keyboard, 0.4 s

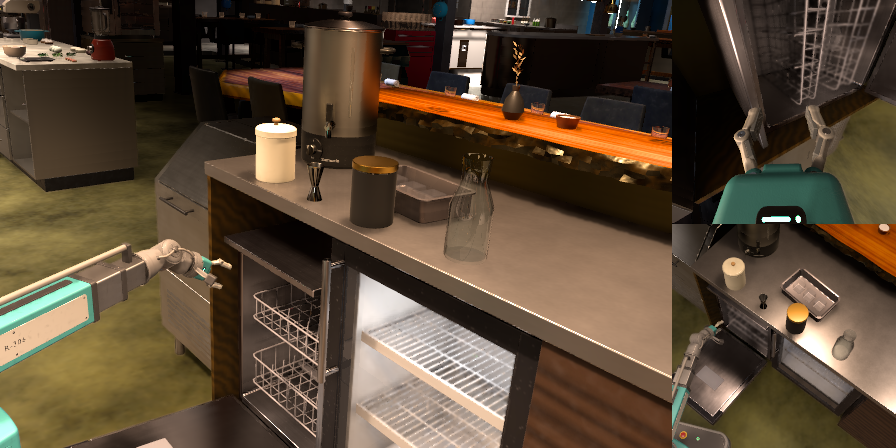R -274 743 1572, 66 52 54, -39 86 -33, 48. Camera 1298, 2 34 94, 100 -5 0

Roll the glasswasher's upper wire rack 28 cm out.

> f41
